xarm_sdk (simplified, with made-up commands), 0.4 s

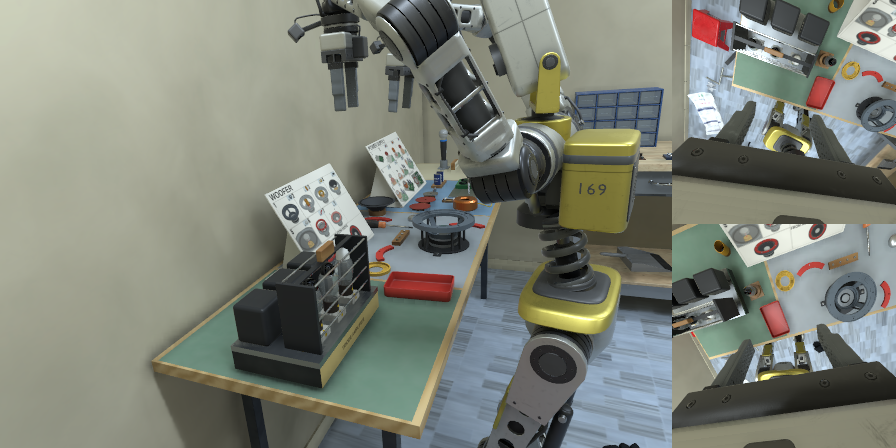R 383 -54 472, 13 1 -99, 12 -99 0, 84. L 338 244 506, 0 0 -100, 29 -96 0, 72. Base. Camera -163 972 556, 58 -76 -31, -81 -58 -9
right.set_servo_cartesian([383.5, -53.5, 472.2, 179.8, -7.7, 7.1])
right.set_gripper_position(649)
left.set_servo_cartesian([338.4, 243.9, 505.5, -179.9, 0.1, 17.1])
left.set_gripper_position(557)
base.move(0.0, 0.0, 0.0)

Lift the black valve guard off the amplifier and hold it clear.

right.set_servo_cartesian([367.9, 17.3, 394.7, 180.1, -19.7, 17.6])
right.set_gripper_position(480)
left.set_servo_cartesian([352.6, 264.3, 426.4, -179.8, 0.0, 44.0])
left.set_gripper_position(278)
base.move(-0.2, 0.0, 0.0)
